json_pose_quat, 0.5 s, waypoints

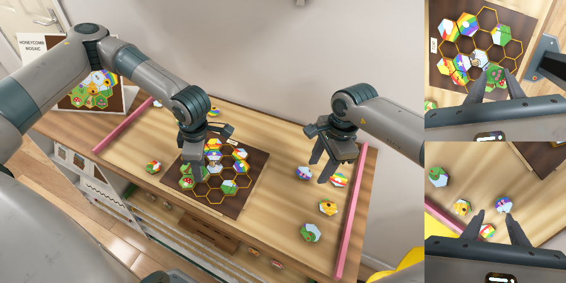R 611 -291 62, 0 1 -100, 81 58 0, 56. L 447 20 62, 0 1 -100, -91 -41 0, 45. Base. Camera 120 -238 674, 55 35 -76, 49 -87 -4
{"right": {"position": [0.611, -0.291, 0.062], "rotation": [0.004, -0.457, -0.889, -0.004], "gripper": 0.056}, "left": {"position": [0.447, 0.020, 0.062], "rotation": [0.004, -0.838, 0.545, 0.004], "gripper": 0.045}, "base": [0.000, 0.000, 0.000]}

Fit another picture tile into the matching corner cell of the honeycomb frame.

{"right": {"position": [0.637, -0.359, 0.049], "rotation": [0.001, -0.554, -0.832, 0.000]}, "left": {"position": [0.416, -0.053, 0.051], "rotation": [-0.001, -0.865, 0.502, 0.001], "gripper": 0.035}}
